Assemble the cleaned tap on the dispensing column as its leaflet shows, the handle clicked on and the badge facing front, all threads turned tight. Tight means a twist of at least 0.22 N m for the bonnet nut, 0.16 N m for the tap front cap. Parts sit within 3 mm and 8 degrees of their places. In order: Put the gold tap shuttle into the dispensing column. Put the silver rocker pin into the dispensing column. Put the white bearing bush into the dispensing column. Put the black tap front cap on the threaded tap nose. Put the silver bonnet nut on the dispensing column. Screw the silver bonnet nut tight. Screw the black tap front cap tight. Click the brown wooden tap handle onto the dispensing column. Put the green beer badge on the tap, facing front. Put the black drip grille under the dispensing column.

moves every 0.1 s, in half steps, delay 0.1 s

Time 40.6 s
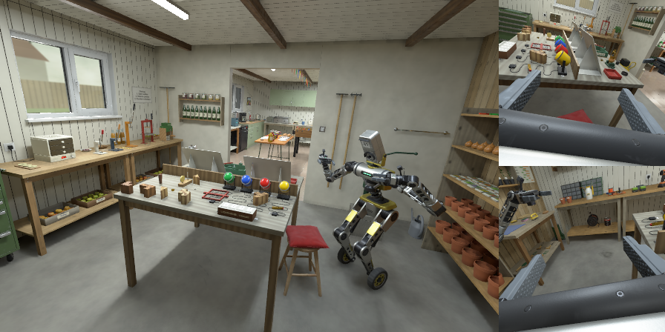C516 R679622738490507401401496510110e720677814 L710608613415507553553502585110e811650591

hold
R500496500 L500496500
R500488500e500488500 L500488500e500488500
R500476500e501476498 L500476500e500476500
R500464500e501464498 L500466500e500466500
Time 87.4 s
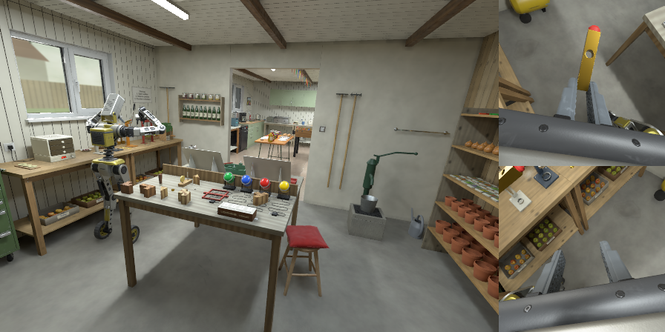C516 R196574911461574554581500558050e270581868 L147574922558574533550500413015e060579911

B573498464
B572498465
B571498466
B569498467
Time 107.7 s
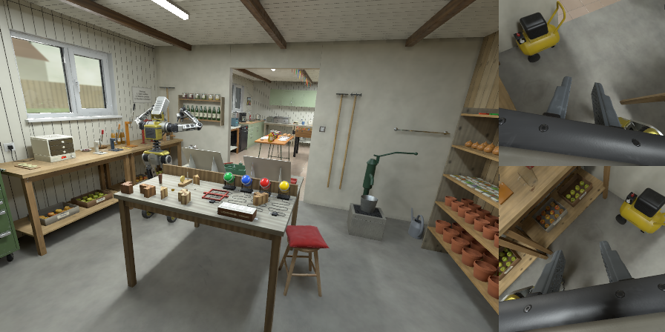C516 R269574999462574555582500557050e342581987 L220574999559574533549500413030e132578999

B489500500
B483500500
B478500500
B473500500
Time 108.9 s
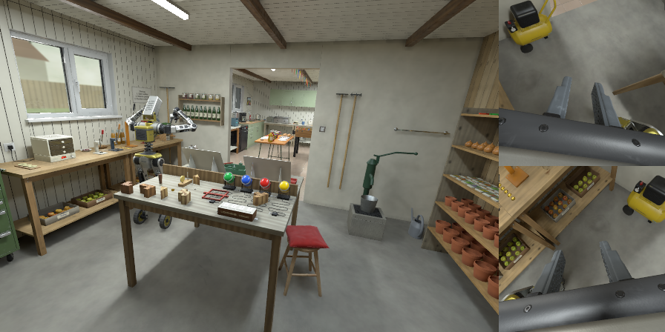C516 R259574989462574555582500557050e333581949 L211574999559574533549500413030e123578993

B437500500
B434500500
B432500500
B430500500
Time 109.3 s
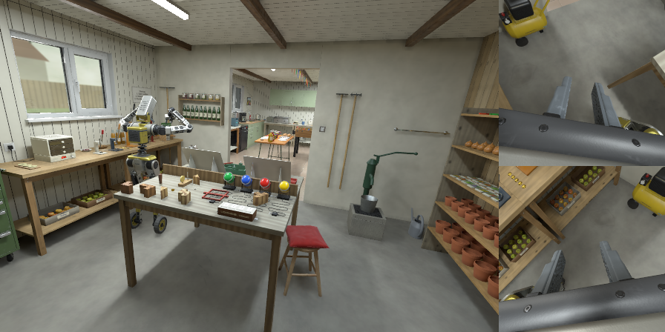C516 R253574962462574555582500557050e327581922 L204574973559574533549500413030e117578966

B428500500
B427500500
B427500500
B427500500
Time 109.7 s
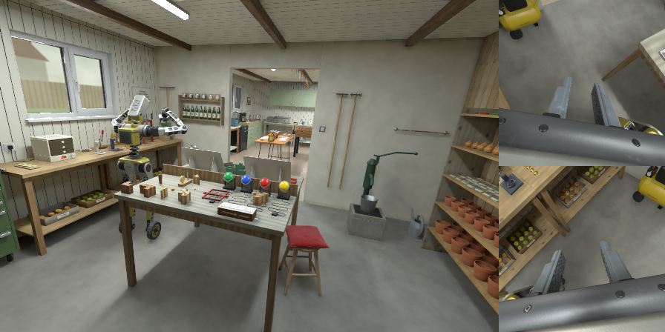C516 R246574931462574555582500557050e320581891 L197574942559574533549500413030e110578936

B427500500
B427500500
B427500500
B428500500
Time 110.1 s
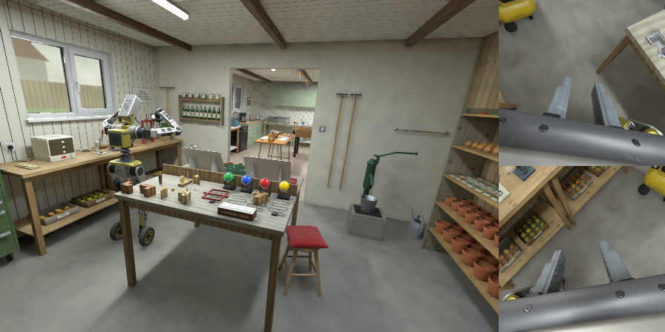C516 R239574899462574555582500557050e313581860 L190574910559574533549500413030e103578904

B430500500
B433500500
B435500500
B438500500
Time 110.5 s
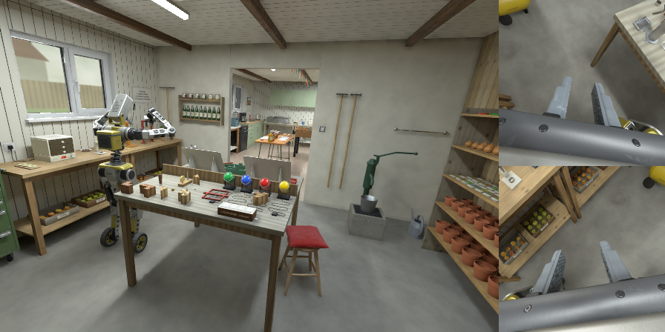C516 R232574870462574555582500557050e306581830 L183574881559574533549500413030e096578874

B440500500
B444500500
B447500500
B451500500
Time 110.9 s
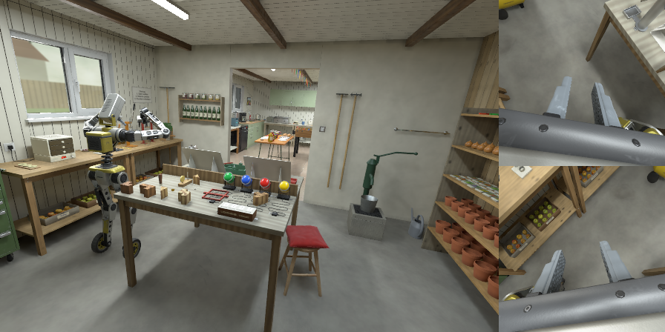C516 R226574844462574555582500557050e300581804 L178574855559574533549500413030e090578848

B455500500
B460500500
B465500500
B470500500
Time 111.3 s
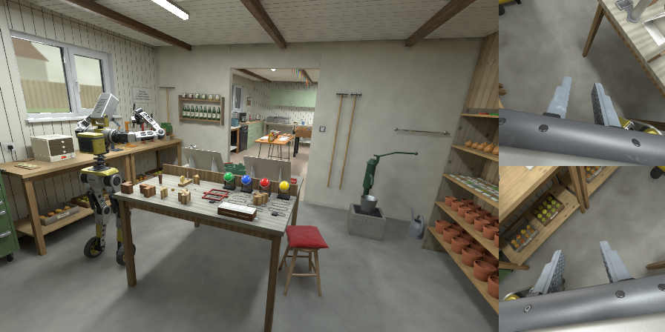C516 R222574826462574555582500557050e296581784 L173574837559574533549500413030e086578829

B474500500
B479500500
B484500500
B490500500
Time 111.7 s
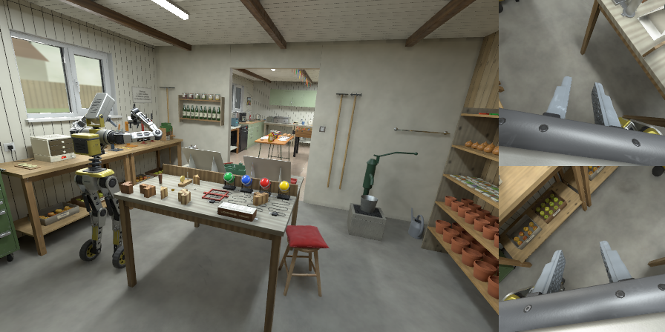C516 R220574815462574555582500557050e293581773 L171574826559574533549500413030e083578817

hold
hold
hold
hold
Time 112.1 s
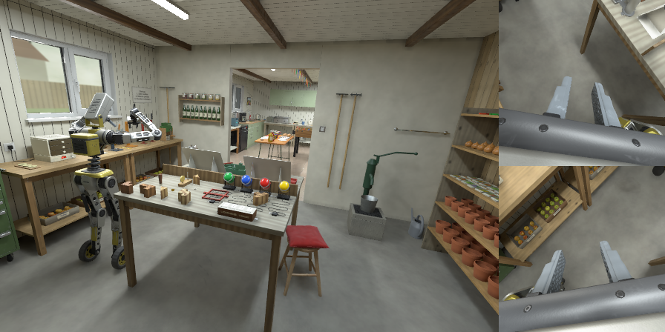C516 R220574814462574555582500557050e293581770 L171574825559574533549500413030e083578815

hold
B501500499
B505500492
B511500482
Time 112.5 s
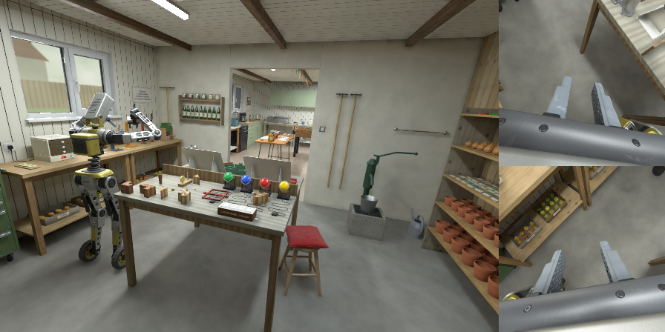C516 R220574814462574555582500557050e293581771 L171574825559574532548500413030e083578815

B518500470
B525499459
R504502502 B531498449
L504500502 B536498440
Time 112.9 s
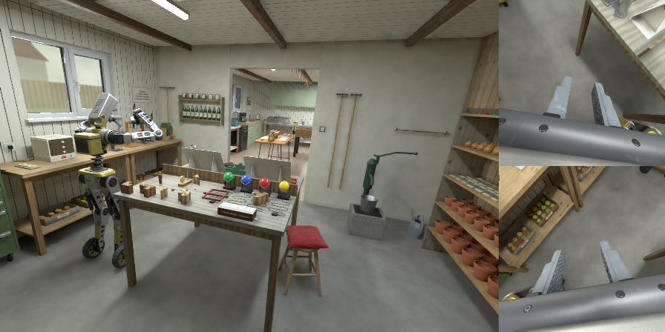C516 R231574817468574559587500548050e298581767 L183574834562574526539500408030e092578830

B540498434
B543497429
L502502501 B545497425
R503500499 B546497423
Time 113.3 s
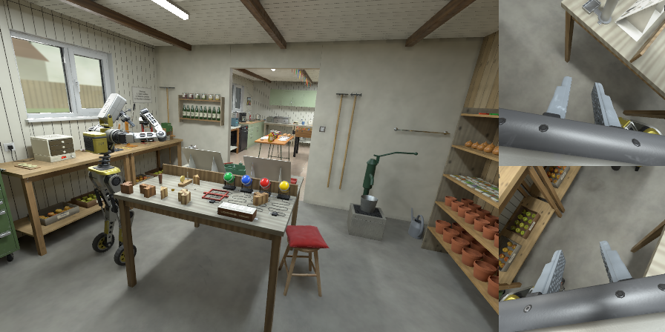C516 R254574821480574564596500529050e309581758 L211574847566574513520500402030e119578860

B546497423
B545496425
B543497429
B540497434
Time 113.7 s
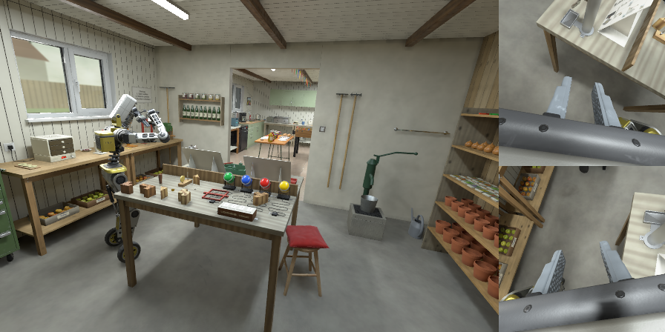C516 R280574819496574567600500507050e319581745 L244574854567574497496500400030e159578889

L498498499 B536498441
B530499449
B524499459
R496498500 B518499470
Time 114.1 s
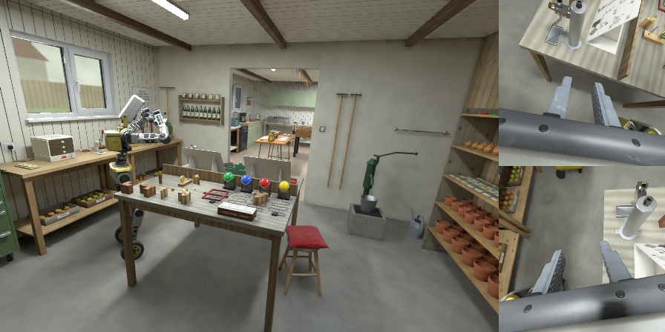C516 R299574814507574567599500489050e324581734 L269574855565574486479500402030e193578904

B511500481
L497500501
hold
hold
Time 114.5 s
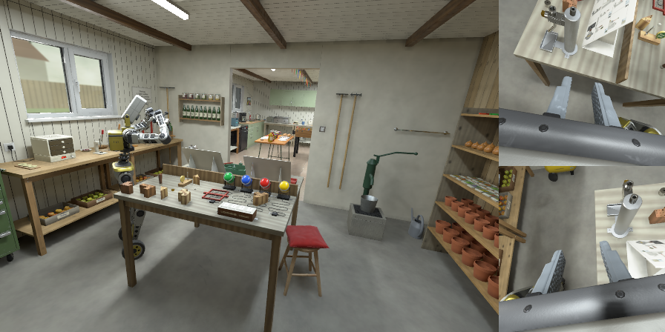C516 R303574812510574566599500485050e326581730 L276574854565574483475500403030e206578908

L500500500
hold
hold
R499500502
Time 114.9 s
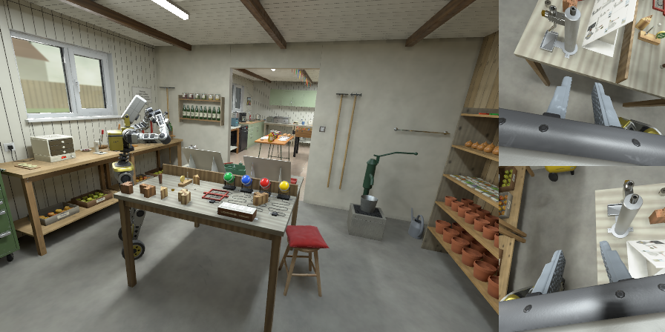C516 R303574812510574566599500485050e326581730 L276574854565574483475500403030e205578908

hold
L500500500
hold
R502498501502500501484
R509484504509496504500
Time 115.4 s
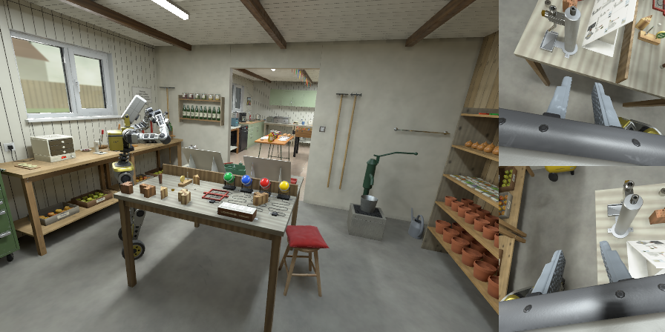C516 R303574812510574566599500485050e326581730 L275574854565574483475500403030e205578908

R519466507519494507500
R529456509526492510500
R534452507531490510500
R539458506533490509500
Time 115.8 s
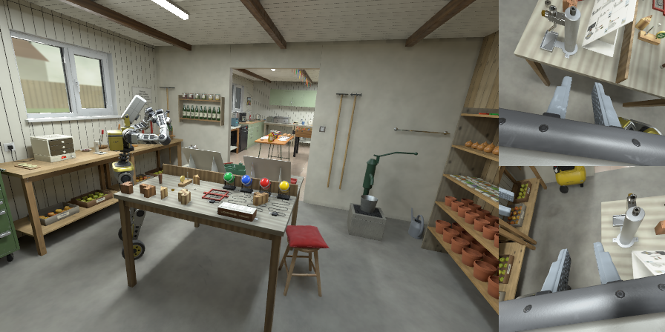C516 R307568814504566575599506489034e325584727 L275574854565574483475500403030e205578908

R544466501535490510500
R550476493536492508500
R553488486536496504500
R559500479537498502500
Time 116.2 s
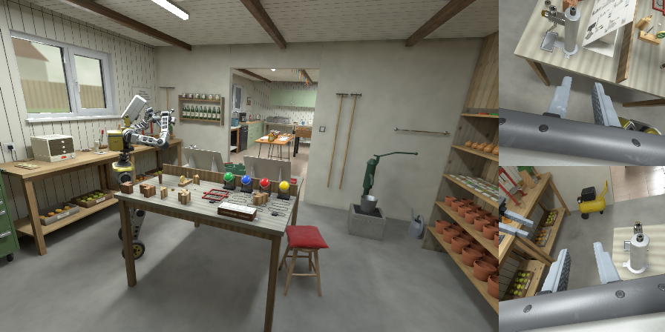C516 R316560814494544590599515499034e323593721 L275574854565574483475500403030e205578908

R565512471537500502500
R572526461534502503500
R573538453532506502500e453574460
R573550449526510501500
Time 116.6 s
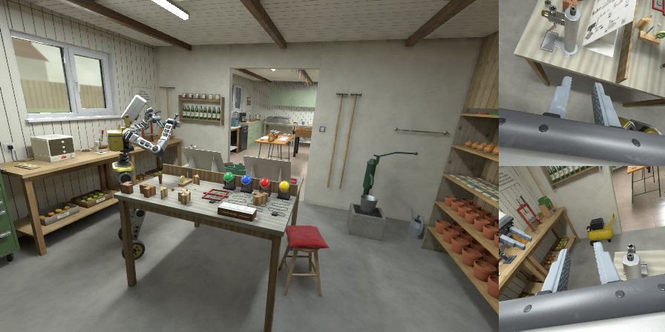C516 R330562807493518598599516504034e316607710 L275574854565574483475500403030e205578908

R570558447519514502500
R562564443512518503500
R558568439504520506500
R552570436493522510500
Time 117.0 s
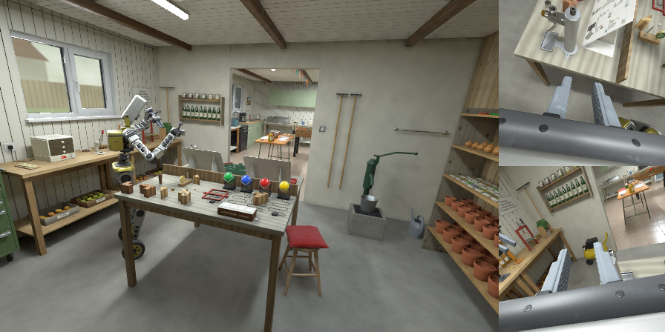C516 R346574795504502600598517496034e305621703 L275574854565574483475500403030e205578908

R546568436486526511500
R536564439481528511500e460504463
R525558443479526512500e465496466
R520550445476524513500e472488467
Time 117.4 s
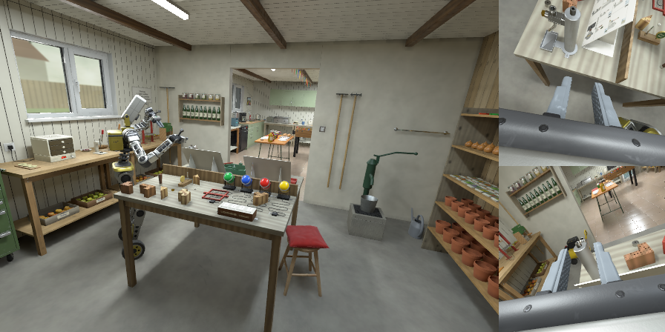C516 R356589781522511597594523476034e295625695 L275574854565574483475500403030e205578908

R517546446474524512500
R514544447474526512500
R510542447474526512500
R508540446476524513500
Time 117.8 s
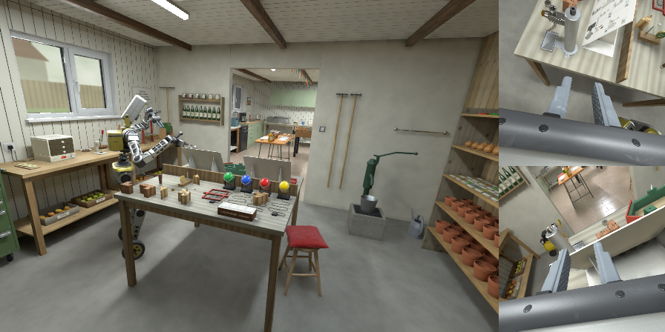C516 R360599769538531587585525454034e289623688 L275574854565574483475500403030e205578908

R508540446476524513500
R507542444474526512500
R506542441474526512500
R505540438475524510500
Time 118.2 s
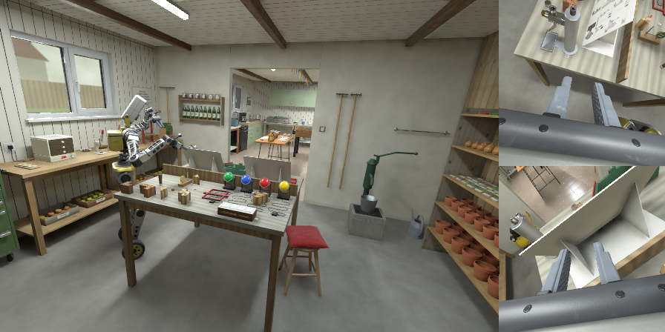C516 R361608757549550571572522435034e284620684 L275574854565574483475500403030e205578908

R505540438477524511500
R504542436477526511500
R504544431475528510500
R505542429476528509500
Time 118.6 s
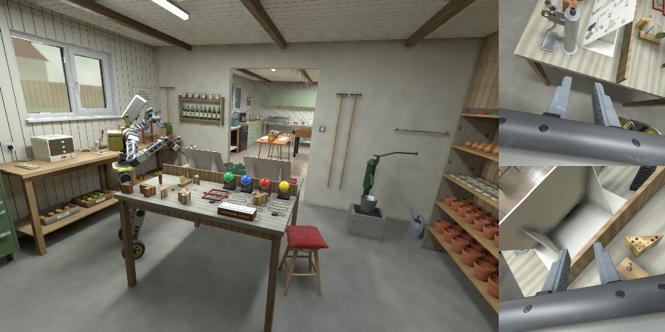C516 R362617743556565551557515419034e280620682 L275574854565574483475500403030e205578908

R506544432477526507500
R511560445481522507500
R517572464487516505500
R518570484492508503500
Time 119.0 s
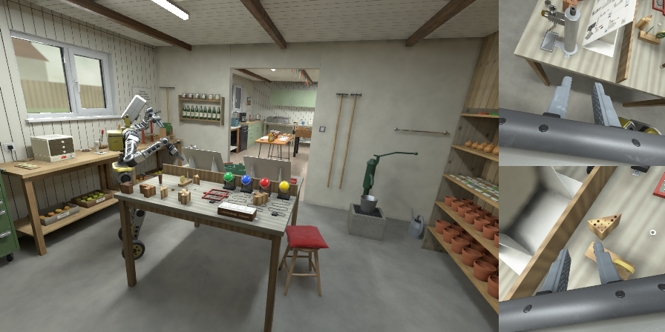C516 R364628729560575528540503408034e276620680 L275574854565574483475500403030e205578908

R515556501
R509530504
R502508501
hold
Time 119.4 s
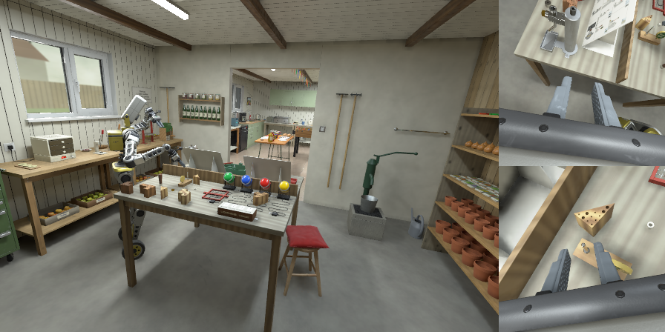C516 R367640727560577523536500407034e275622681 L275574854565574483475500403030e205578908

hold
R509522504
R516546508
R520558509
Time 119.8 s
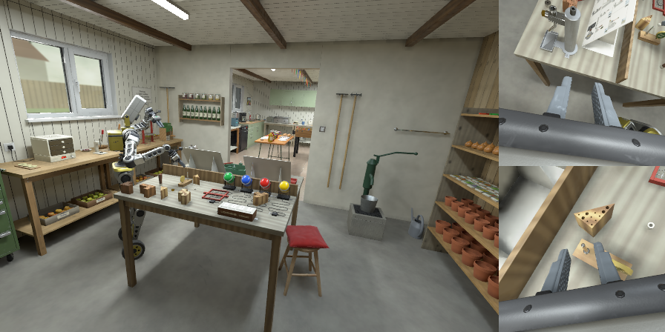C516 R368641727560577523536500407034e275622681 L275574854565574483475500403030e205578908

R518558509e505504504
R514546509501500498500
R513534506
R511528505
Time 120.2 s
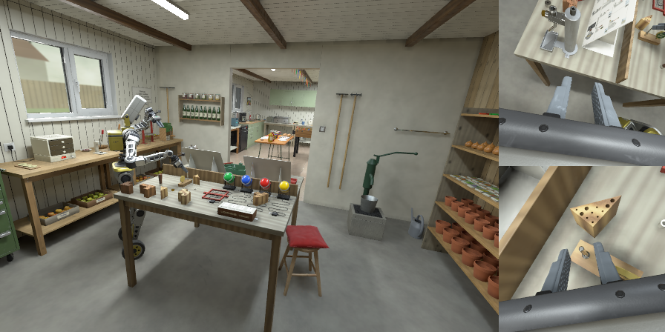C516 R372653729560576524536500407034e276624682 L275574854565574483475500403030e205578908

R509526504
R509526504
R509526504
R507514503
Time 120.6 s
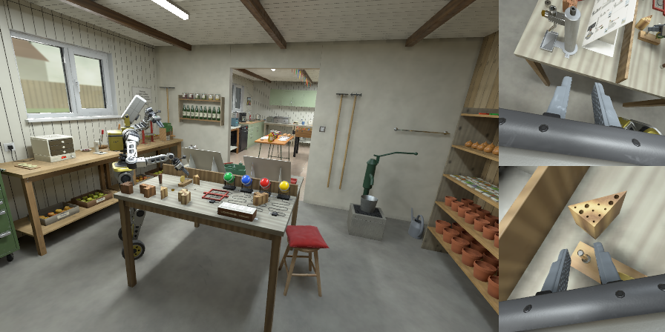C516 R374659730560576524536500407034e277625684 L275574854565574483475500403030e205578908

R503504499
hold
hold
R500500500500500500466
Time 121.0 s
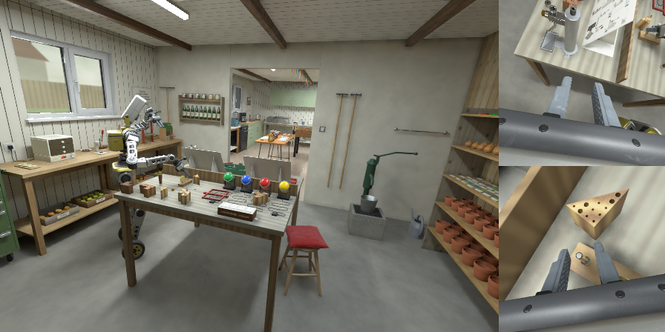C516 R375661730560576524536500407034e278625684 L275574854565574483475500403030e205578908

hold
hold
hold
R500496500
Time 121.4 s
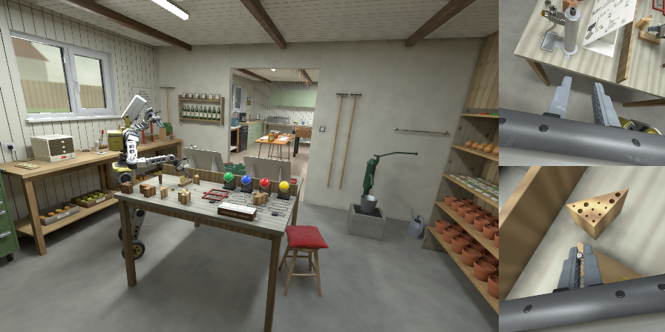C516 R375661730560576524536500407007e278625684 L275574854565574483475500403030e205578908

R500474500
R500450500
R499438502
R500432500
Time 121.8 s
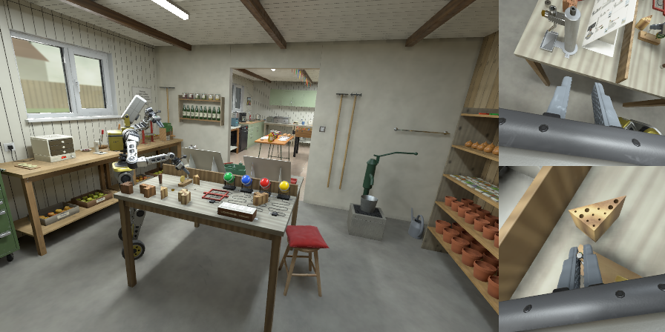C516 R375656730560576524536500407007e279624683 L275574854565574483475500403030e205578908

R500422500
R500412500
R500402500
R501396503
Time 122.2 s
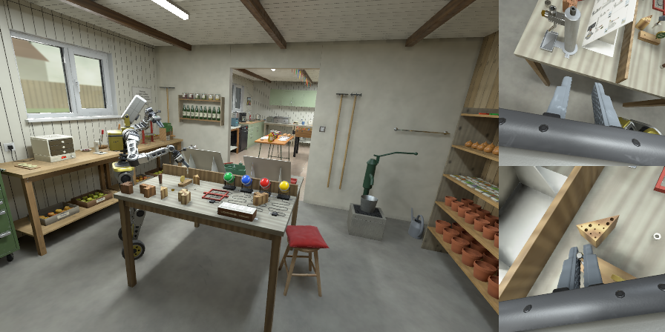C516 R375639730560576524536500407007e282618682 L275574854565574483475500403030e205578908

R499400520506500492500
R497408539512498484500
R496420556519496478500
R495430566524494474500
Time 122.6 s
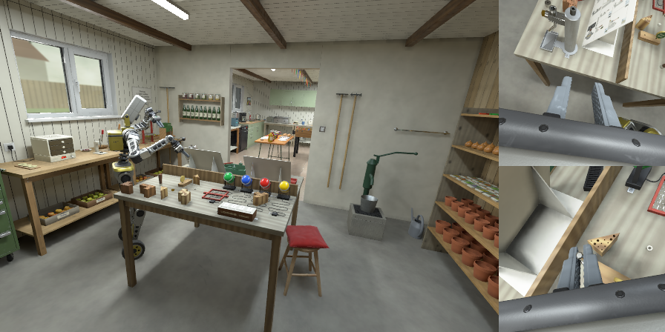C516 R374617734565571527537502407007e287612682 L275574854565574483475500403030e205578908

R493436570525492472500
R491438571525492472500e504508506
R488438572526492473500
R487442574525492474500
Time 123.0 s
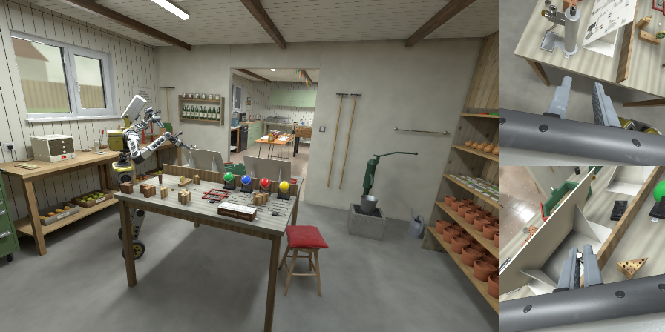C516 R373603749575551542542511410007e289614683 L275574854565574483475500403030e205578908

R485446577527490475500
R483452583527488475500
R477462591526488477500
R470472601524486483500
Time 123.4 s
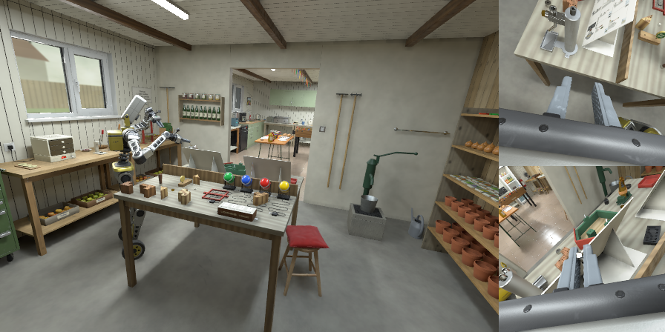C516 R370591766579527555551519416007e292615686 L275574854565574483475500403030e205578908

R464486604516484490500
R462498604508482497500
R459504605499482506500
R459506605491482514500
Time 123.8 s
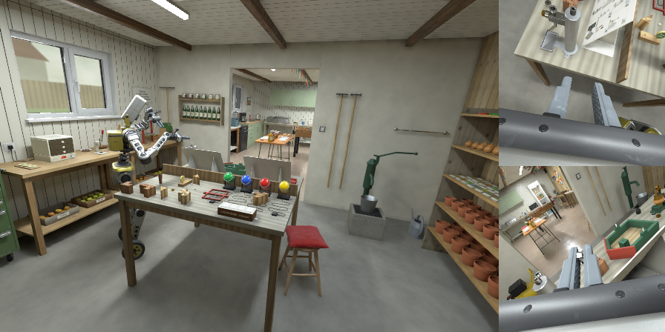C516 R362587789574513566562524426007e300617694 L275574854565574483475500403030e205578908

R459506605483482516500
R460506603479482517500
R462504604474482517500
R464502604472482518500
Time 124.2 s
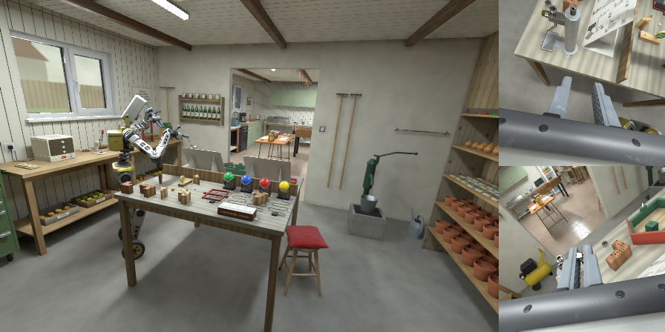C516 R353588812563527573569524432007e314617715 L275574854565574483475500403030e205578908

R468504604470484517500
R471506603469486514500
R476512602466488510500
R483520601465490508500
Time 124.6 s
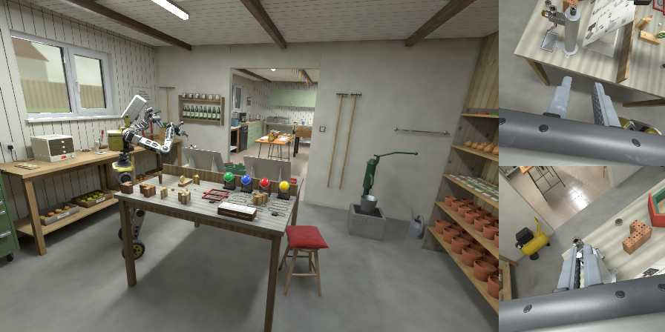C516 R346589835549551571574518435007e323610742 L275574854565574483475500403030e205578908

R490528599465492508500
R496534593468496507500
R498532574473498505500
R501526554481498502500
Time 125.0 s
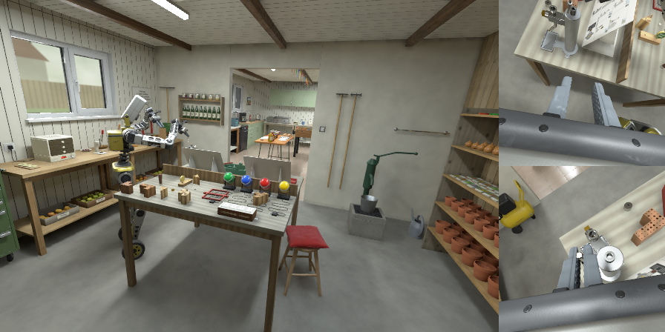C516 R344595856542571557577505437007e322598766 L275574854565574483475500403030e205578908

R502514528490498502500
hold
R500500500
hold
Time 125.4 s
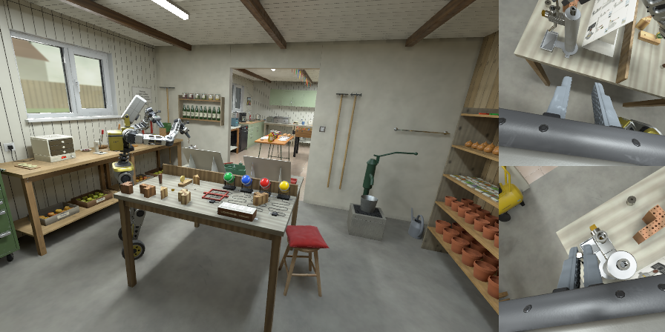C516 R343599864540577550578500438007e319594775 L275574854565574483475500403030e205578908

R505502503
R525504508
R549508512501500498500
R563512517
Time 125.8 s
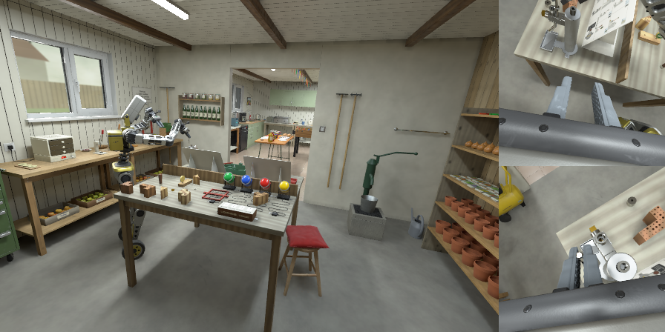C516 R346599864540577550578501438007e319594775 L275574854565574483475500403030e205578908

R563512517
R547514513
R529518509 L500500500
R513522504
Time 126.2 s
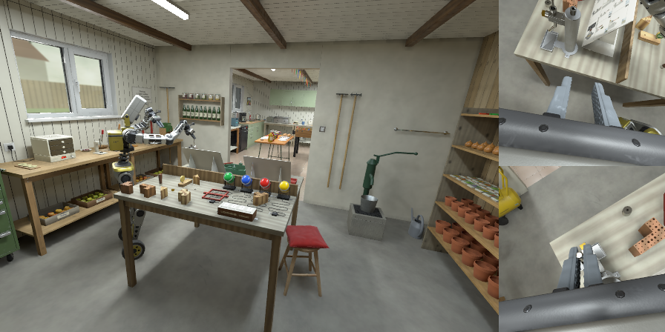C516 R358602868540576551578500438007e317592778 L275574854565574483475500403030e205578908

R504526502
R500532500
R500536500
R501540498
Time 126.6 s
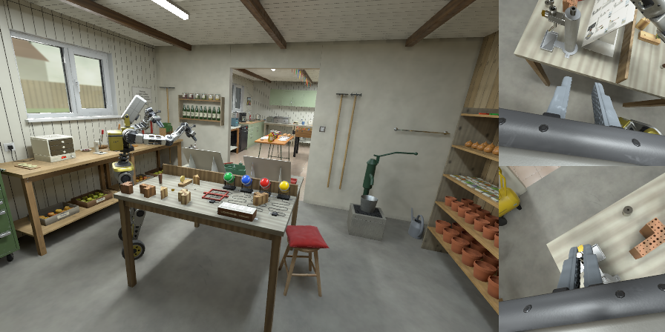C516 R360608868540576551578500438007e317595777 L276574854565574483475500403030e205578908

R501536498
R500532500
R499522502
R500512500
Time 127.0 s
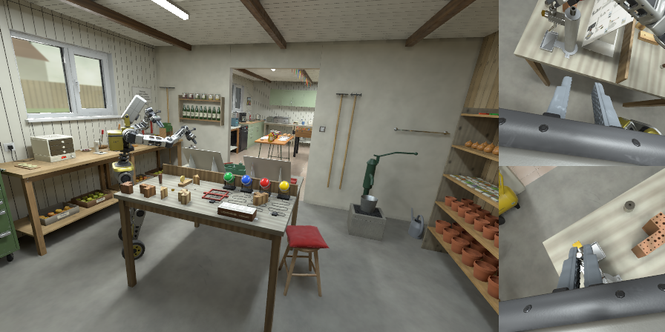C516 R360616868540576551578500437007e317599776 L276574854565574483475500403030e205578908

hold
hold
R500502500500500500519
hold
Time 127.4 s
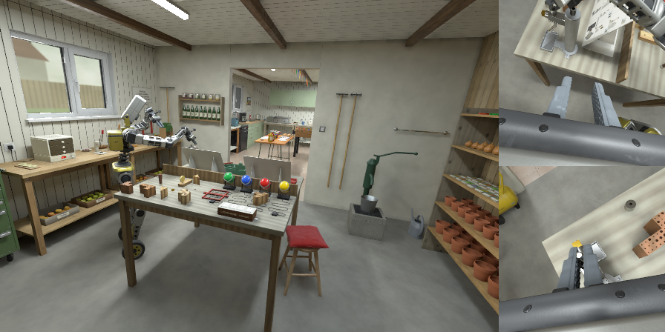C516 R360617868541576551578500438007e317600776 L275574854565574483475500403030e205578908

hold
hold
R494492493
R484482482
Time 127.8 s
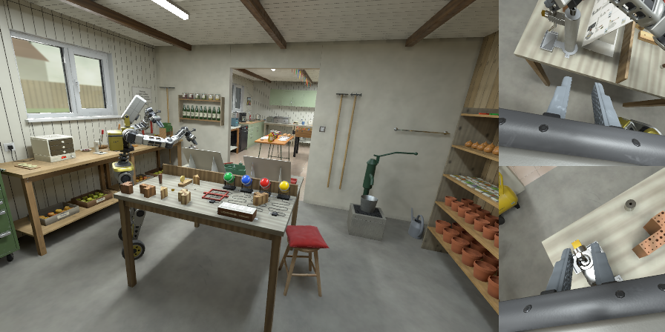C516 R360617868541576551578500438026e317600776 L276574854565574483475500403030e205578908

R475472468
R470466461
R472468462
R474474470
